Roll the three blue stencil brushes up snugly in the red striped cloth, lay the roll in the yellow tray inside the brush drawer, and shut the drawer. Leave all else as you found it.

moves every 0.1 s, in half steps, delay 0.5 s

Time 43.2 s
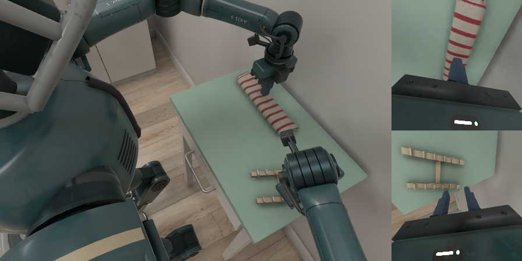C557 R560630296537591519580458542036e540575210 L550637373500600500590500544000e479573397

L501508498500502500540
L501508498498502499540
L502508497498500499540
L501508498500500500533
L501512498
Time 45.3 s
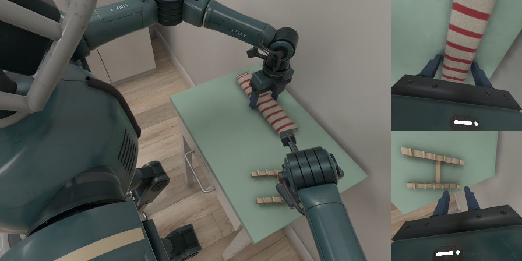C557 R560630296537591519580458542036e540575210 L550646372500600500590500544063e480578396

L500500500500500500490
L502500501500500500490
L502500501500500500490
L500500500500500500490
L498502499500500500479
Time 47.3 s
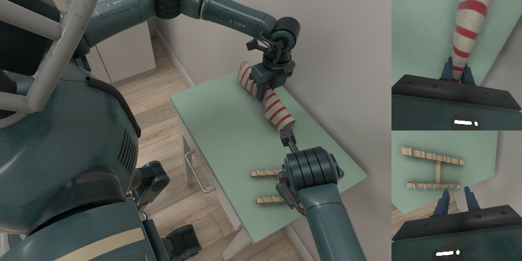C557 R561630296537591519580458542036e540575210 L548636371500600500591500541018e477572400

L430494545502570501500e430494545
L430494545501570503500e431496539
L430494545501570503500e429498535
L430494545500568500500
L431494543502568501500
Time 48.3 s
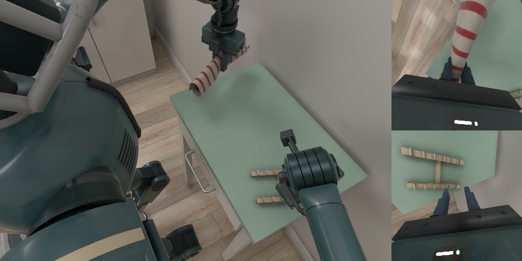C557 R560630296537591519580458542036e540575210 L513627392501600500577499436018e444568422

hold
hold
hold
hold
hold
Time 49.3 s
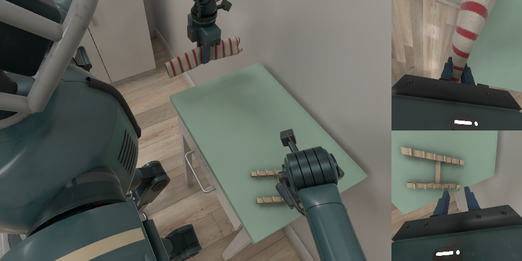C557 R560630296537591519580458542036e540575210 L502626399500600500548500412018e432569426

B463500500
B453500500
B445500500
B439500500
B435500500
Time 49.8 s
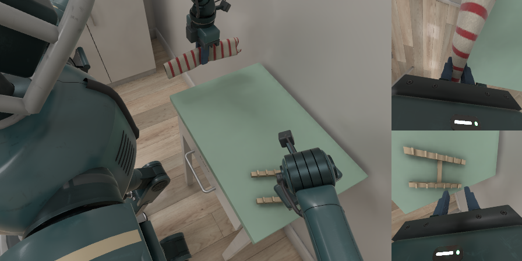C557 R557630295537591519580458542036e535575208 L499626397499600500548500412018e427569423

B434500500
B435500500
B437500500
B442500500
B448500501
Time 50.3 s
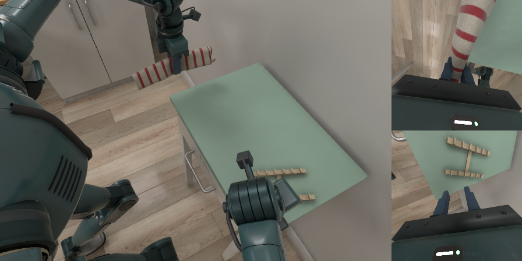C557 R533630281537591519580458542036e509575194 L474626383500600500548500412018e401569409

B456500501
B466500500
B478500499
B490500500
hold
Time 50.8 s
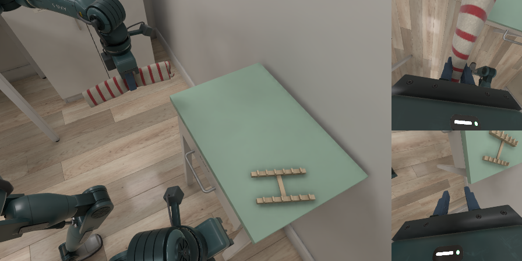C557 R505630266538591519580458542036e485575180 L447626368500600500548500412018e377569396

hold
hold
hold
hold
hold
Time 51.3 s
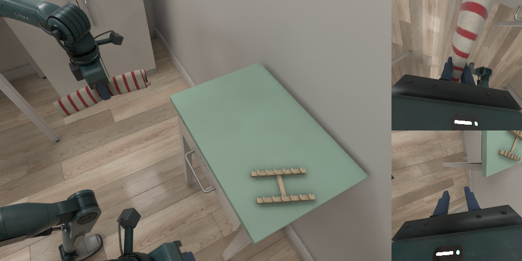C557 R491630259538591519580458542036e471575173 L433626361500600500548500412018e363569388

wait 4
R500516529502500497500
R498532561504500493500
R496544586504500491500
R495550598505500489500
R495554605506500487500
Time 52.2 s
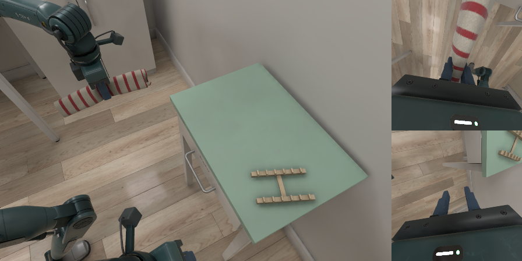C557 R492630259537591519580458542036e471575173 L433626361500600500548500412018e363569388

R496556608508500488500
R495554609508500488500e510536612
R495556609509500487500
R495554605507500486500
R495552598506500487500
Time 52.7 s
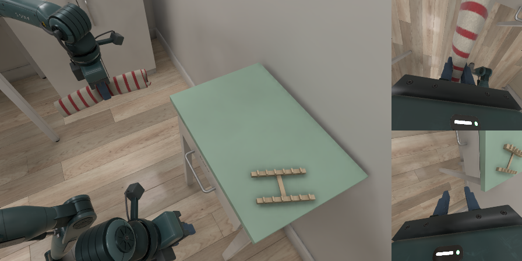C557 R491640278544587522577451541036e479582195 L433626361500600500548500412018e363569388

R497542584506500492500
R498530564504500493500
R500518536503500495500
hold
R501502503
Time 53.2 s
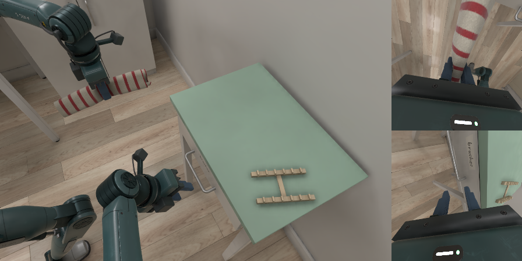C557 R489655307554580527571440537036e479593224 L433626361500600500548500412018e363569388

R500500500
hold
hold
hold
hold
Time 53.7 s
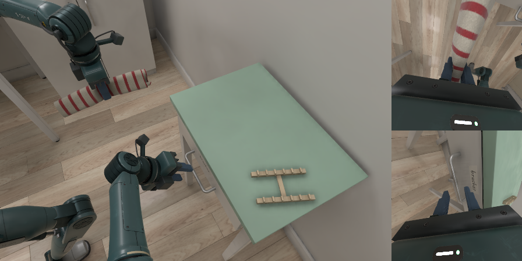C557 R489661318557577529568436535036e476597232 L433626361500600500548500412018e363569388

R511516505
R522532510
R526540512
R526536512
R523532513
R521528512
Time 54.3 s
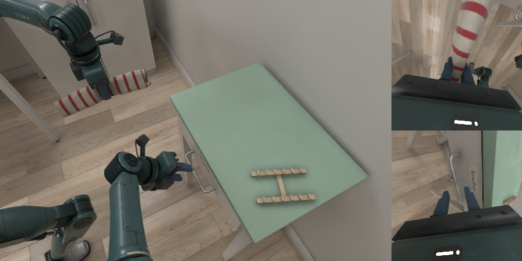C557 R489661319557577530568436535036e476597232 L433626361500600500548500412018e363569388

R513516506
hold
hold
hold
R500500500
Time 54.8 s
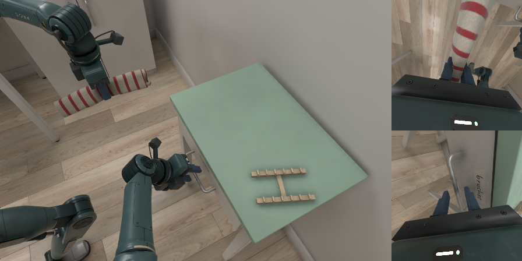C557 R496672322557577529568436535036e473602236 L433626361500600500548500412018e363569388

R500500500500500500464
hold
hold
hold
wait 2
R481502492 L509498497499488494500
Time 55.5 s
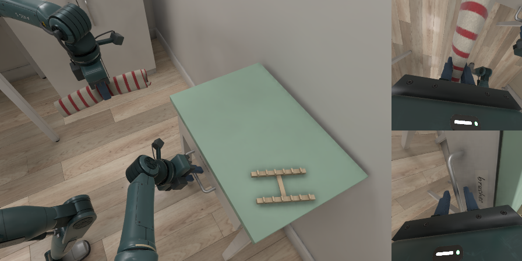C557 R497672322557577529568436535028e473602236 L433626361500600500548500412018e363569388

R457502478500500500500 L527498492496464485500
R431502466 L541496489493448478500
R418504460 L544494488492444476500
R417504459e504504483 L545494489493444474500
R415504458 L543496490493444474500
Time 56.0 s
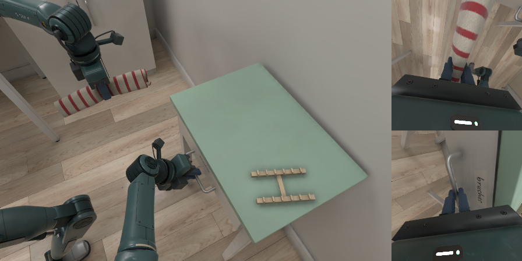C557 R496672322557576530568435535010e473602236 L434626361501600500551499414018e363569388

R414504460 L543496490492442476500
R414504460 L544494491492442476500
R412504459 L544492491492442476500e521494494
R411504460e495506511 L543494493492442476500
R411504460e496498521 L542494492492442476500
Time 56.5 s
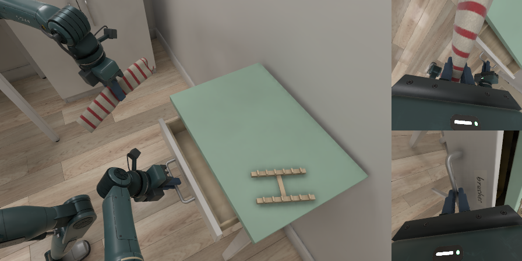C557 R478672312558576530567435535010e474604231 L445625358523597500584480450018e364571388

R413504461e493494532 L540496493492444476500
R416504464e491490539 L540494493492444476500
R421506467e489488546 L539492495492442476500
R439506476e490496534 L531494497495454482500
R464506488 L514498497497478491500
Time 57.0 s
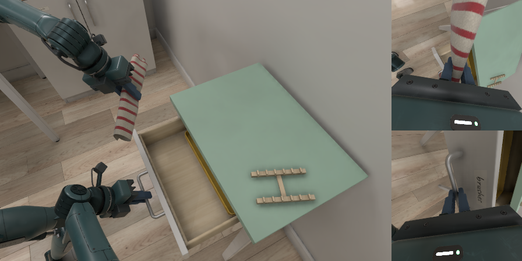C557 R457672302558576530567435535010e473606232 L457624356541591510591459501018e369571387

hold
hold
L500498500500500500500
hold
hold
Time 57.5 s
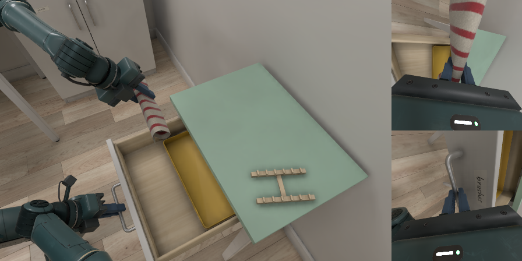C557 R444671294559575529567434535010e471604240 L466623354548584525575446538018e378572384

hold
hold
hold
hold
hold
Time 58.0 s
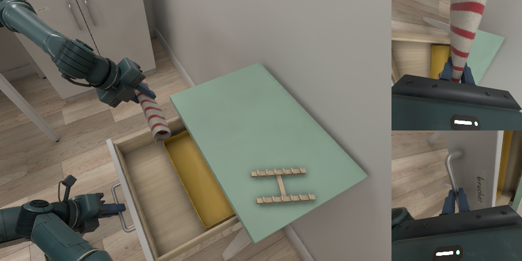C557 R444671294559575529567434535010e471604240 L466623354548584525575446539018e378572384

hold
L508508474
L519518446
L529528423
L533532411500498500500
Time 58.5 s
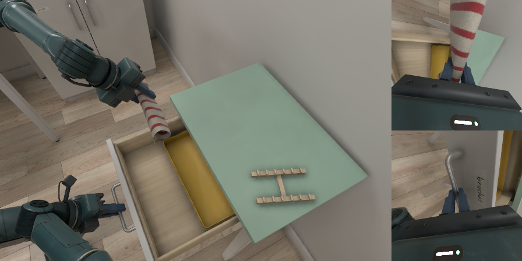C557 R444671294559575529567434535010e471604240 L466623354548584525575446539018e378572384

L534532405
L535534401
L537536405
L540540411
L546552437
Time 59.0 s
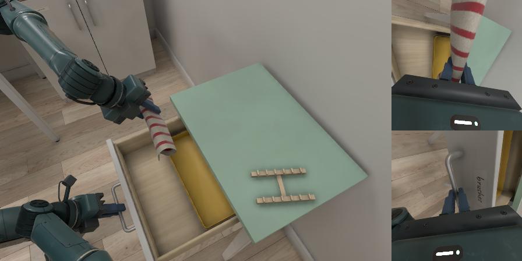C557 R444671294559575529567434535010e471604240 L471628340548584525574446539018e391575377

L553566468
L553572499
L553572518
L551570529
L546564528
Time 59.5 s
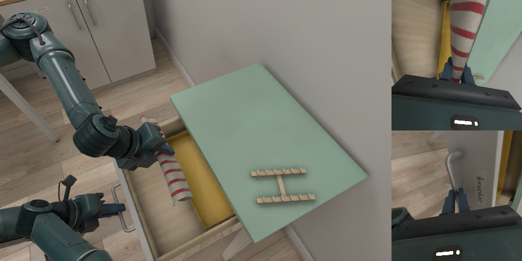C557 R444671294559575529567434535010e471604240 L482639316548584526574446539018e409582360

L540558527
L532552524
L521546516
L507542507502500501500
L492532497
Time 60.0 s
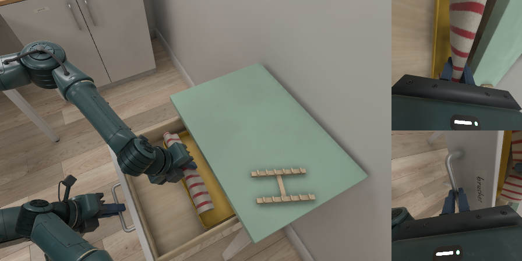C557 R444671294559575529567434535010e471604240 L496658319548584525574446539018e414592352

L481522492
L483512493
hold
hold
hold
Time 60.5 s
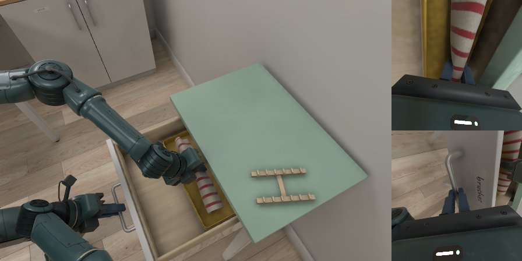C557 R444671294559575529567434535010e471604240 L501670322548584526575446539018e415598347

hold
hold
L502498501
hold
L500498500
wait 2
L500494500500500500524
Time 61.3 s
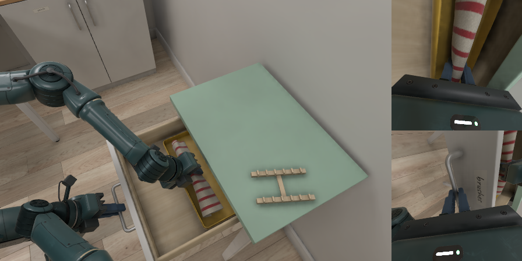C557 R444671294559575529567434535010e471604240 L498672321548584526575446539018e414600347

L500490500
hold
L498496499
L487480494
L477460487
L474450485
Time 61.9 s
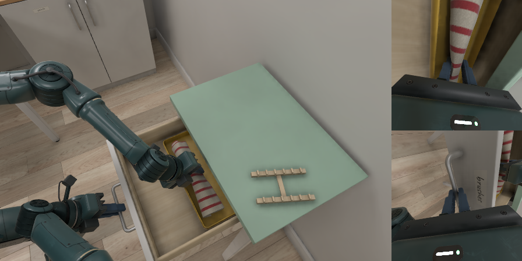C557 R444671294559575529567434535010e471604240 L499671321548584526575446539033e414599347

L470448487
L459444497501500498500
L446442510
L432444534e460456564
L422450556
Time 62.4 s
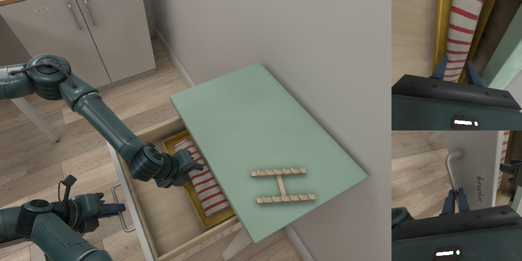C557 R444671294559575529567434535010e471604240 L495665319548584526575446539042e414597350

L413452570
L413454570
L413454570
L413454570
L416456569
